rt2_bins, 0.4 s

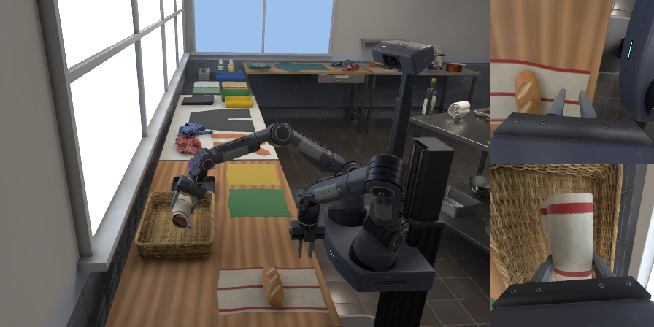R 738 -131 117, 41 0 -91, 91 0 41, 68. L 307 155 86, 0 -1 -100, -100 0 0, 26. Base. Camera 613 1289 905, -8 -92 -39, -100 7 2

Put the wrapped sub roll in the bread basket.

0 143 128 123 127 122 128 102 128 128 128 128 128 128 195 128 128 128
